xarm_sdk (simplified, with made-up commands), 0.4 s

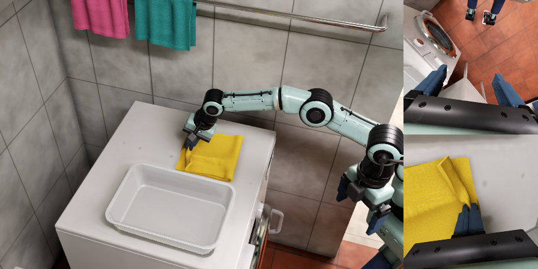R 441 -636 34, 26 -25 -93, 69 -63 36, 4. L 292 -54 279, 0 0 -100, 0 100 0, 94. Camera 906 341 1159, -33 -63 -71, -89 46 1
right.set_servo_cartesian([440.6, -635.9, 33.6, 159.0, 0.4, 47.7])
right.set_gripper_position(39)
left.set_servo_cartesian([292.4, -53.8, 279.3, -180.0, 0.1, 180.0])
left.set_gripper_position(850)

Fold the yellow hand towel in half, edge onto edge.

right.set_servo_cartesian([443.6, -638.4, 45.4, 157.4, 0.3, 47.7])
right.set_gripper_position(268)
